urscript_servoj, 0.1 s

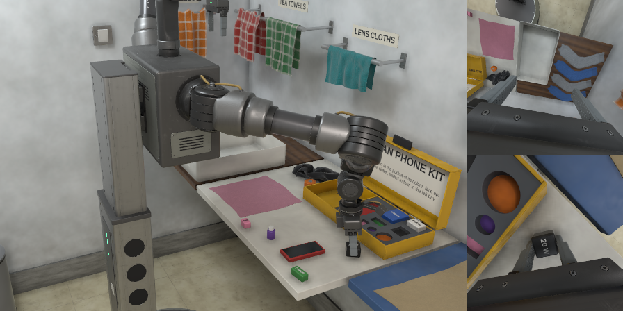R joints 86 48 -122 104 -56 -19 -3, 474 -381 804, 11 -8 -99, -56 -83 0, 41. L joints -7 147 17 100 -79 55 118, 398 455 1318, 0 0 -100, 0 100 0, 110. Torso joints 770. Base. Camera -403 -1389 1648, 39 83 -39, 90 -43 1
servoj([1.4966, 0.8407, -2.1273, 1.8120, -0.9755, -0.3253, -0.0506]) # right
rq_move(160) # right
servoj([-0.1308, 2.5599, 0.2962, 1.7400, -1.3838, 0.9657, 2.0670]) # left
rq_move(0) # left
set_torso([0.770])
set_base([0.000, 0.000, 0.0000])

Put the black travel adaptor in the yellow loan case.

servoj([1.5157, 0.8475, -2.1230, 1.8305, -0.9954, -0.3193, -0.0387]) # right
rq_move(173) # right
servoj([-0.1299, 2.5591, 0.2960, 1.7410, -1.3838, 0.9652, 2.0672]) # left
set_base([0.000, 0.000, -0.0001])
